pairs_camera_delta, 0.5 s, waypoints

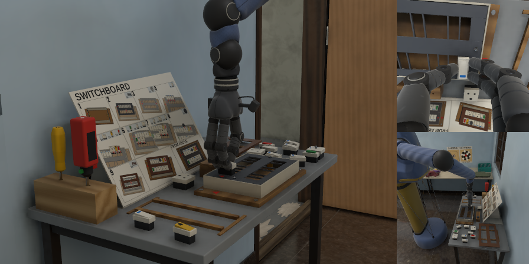R 71 68 1358, 2 97 23, -53 20 -82, 18, tips 0 -20 176, 15 20 178, -15 20 178. Camera 467, -2 -97 -23

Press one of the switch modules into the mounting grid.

position x=+0 y=+11 z=+3 rotation rx=+0.1 ry=+0.0 rz=+0.1 grip=-15 thumb thumb_x=+0 thumb_y=+7 thumb_z=-2 index index_x=+0 index_y=-6 index_z=-2 middle middle_x=+0 middle_y=-6 middle_z=-2
